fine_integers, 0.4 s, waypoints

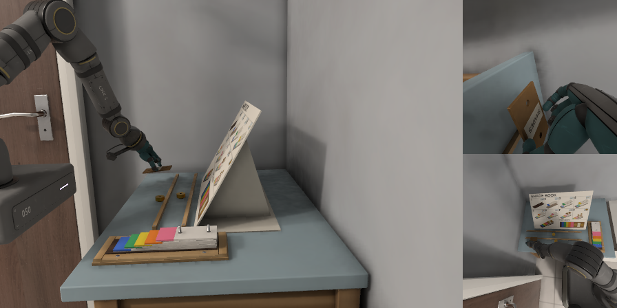R 332 453 832, 56 1 -83, -1 100 0, 31, tips 13 10 92, 12 70 93, 5 37 58. Base. Camera 533 -649 1101, 3 98 -20, 100 -4 -3
33224,45301,83232,-105,25413,88,3111,1293,974,9156,1241,7011,9287,544,3678,5786,0,0,0

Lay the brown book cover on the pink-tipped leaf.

36535,35153,85634,-25,25774,59,1842,1279,1874,8966,1399,6012,9068,545,3680,5487,2,6,3
